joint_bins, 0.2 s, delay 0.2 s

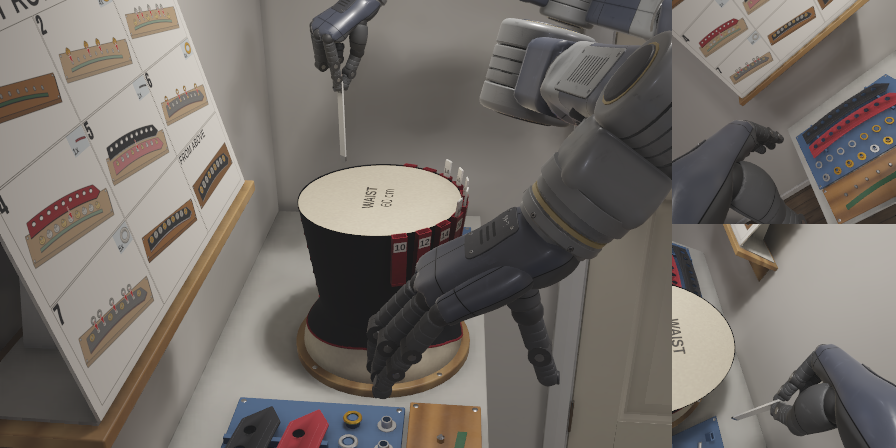R joints 52 92 -68 67 95 -72 -26, 621 -298 364, 10 -4 -99, 78 63 6, 0, tips 15 37 125, 17 49 125, 7 44 65, -10 41 57, -21 40 52. L joints -14 101 72 106 -68 -104 -86, 430 392 363, 0 0 -100, -100 0 0, 96, tips 15 12 123, 21 -106 124, 4 -106 125, -13 -107 122, -28 -104 102. Torso joints 621. Base. Camera 445 861 728, 14 -87 -46, -99 -14 -5

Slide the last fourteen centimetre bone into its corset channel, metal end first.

118 134 135 123 147 104 97 0 128 128 128 128 128 128 128 128 128 128 128 128 128 129 127 128 128 128 128 128 128 128 255 128 128 128 128 128 128 128 128 128 128 128 128 128 128 128 129 128 128 128
